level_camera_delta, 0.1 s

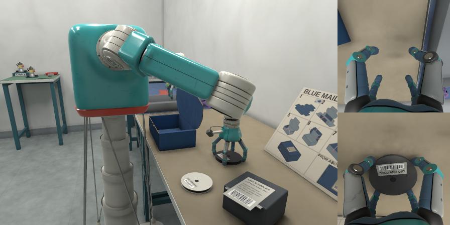R 235 418 786, 0 100 0, 50 -1 87, 96, tips 0 -58 124, 54 0 123, 0 52 123, -54 0 123. L 47 291 1297, -1 100 0, -83 0 56, 85, tips 0 49 123, 50 0 123, 0 -49 123, -50 0 123. Base. Camera 1229, 0 29 96, 100 0 0

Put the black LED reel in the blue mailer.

R499503499499500500483t500511501i479500499m500481499r521500499 L500500500500500500501t500499500i500500500m500501500r501500500
